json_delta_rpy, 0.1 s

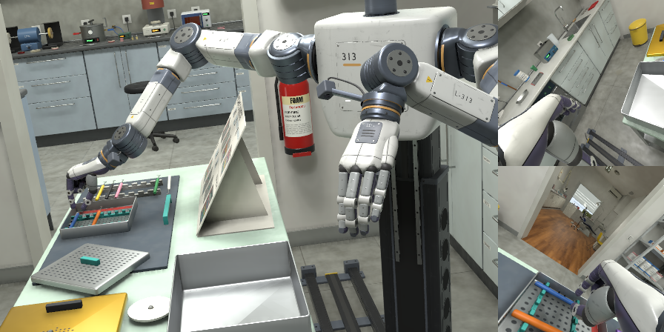R 353 -751 68, 19 -26 -95, 49 -81 32, 6, tips 15 29 125, 16 56 126, 6 44 64, -10 42 58, -21 42 52. L 615 165 248, 0 0 -100, -100 0 0, 96, tips 15 12 123, 21 -106 124, 4 -106 125, -13 -107 122, -28 -104 102. Base. Camera 1487 538 631, -80 -52 -30, -51 85 -11

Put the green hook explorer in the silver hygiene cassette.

{"right": {"position": {"x": -23.2, "y": 2.2, "z": -0.2}, "rotation": {"roll": 1.0, "pitch": 0.7, "yaw": 0.1}}}
